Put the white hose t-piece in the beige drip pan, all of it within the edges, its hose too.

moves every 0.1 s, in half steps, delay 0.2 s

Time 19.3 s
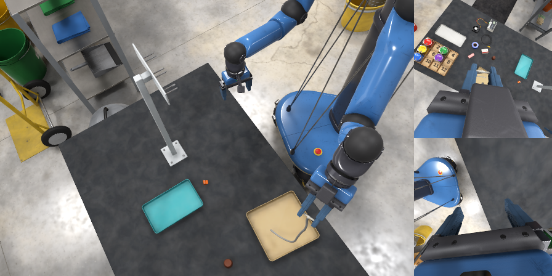C565 R500797432499600495407498463094e557752489 L539718290457575450424500565029e586738360

hold
hold
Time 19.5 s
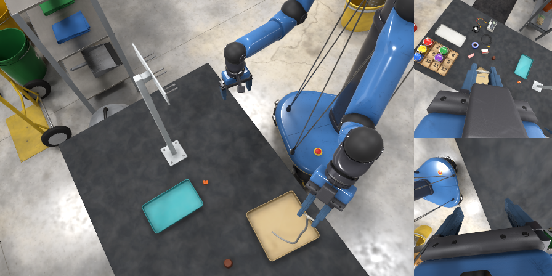C565 R500797432499600495407498463094e557752489 L539718290457575450424500565029e586738360

L508516501511484509500
L515534500520468519500
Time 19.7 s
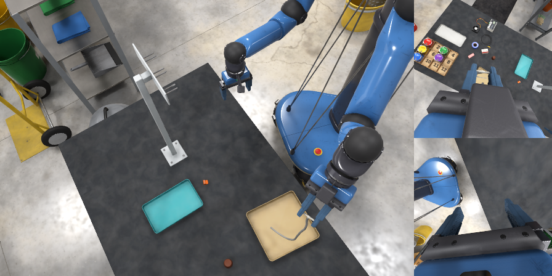C565 R500797432499600495407498463094e557752489 L539718290457575450424500565029e586738360

L520546500526458526500
L522552498530452527500
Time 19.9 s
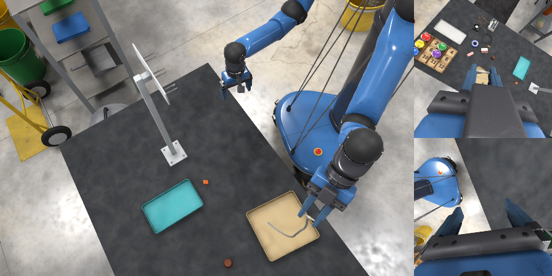C565 R500797432499600495407498463094e557752489 L540720290458576451419493558029e587739361

L525556502530450527500
L524556505530450527500
